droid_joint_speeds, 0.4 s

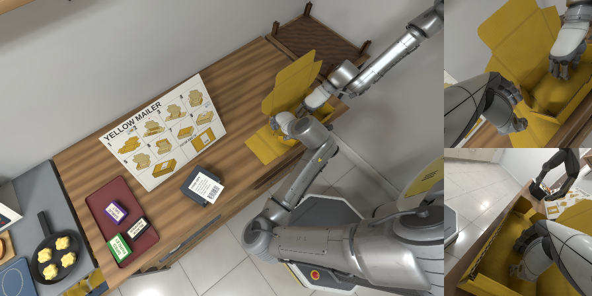R joints 67 51 -116 105 38 -6 16, 522 -130 19, 10 0 -99, 6 100 0, 31, tips 15 26 134, 25 72 134, 7 75 135, -12 76 132. L joints 23 31 -59 126 3 -85 58, 495 69 119, 4 -1 -100, -97 26 -4, 38, tips 14 -24 134, 25 -77 135, 7 -77 135, -11 -78 132. Torso joints 837. Base. Camera 258 496 916, 37 -22 -90, -59 -80 -5

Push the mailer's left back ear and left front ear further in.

[0.00, 0.00, 0.00, 0.00, 0.00, 0.00, 0.00, 0.85, -0.001, 0.016, -0.003, 0.000, -0.010, -0.001, -0.002, -0.005, 0.000, 0.000, 0.000, 0.000, -0.08, -0.01, 0.01, -0.41, 0.00, 0.39, -0.05, 0.64, 0.000, 0.000, 0.000, 0.000, 0.000, 0.000, 0.000, 0.000, 0.000, 0.000, 0.000, 0.000, 0.000, 0.000, 0.000, 0.000]
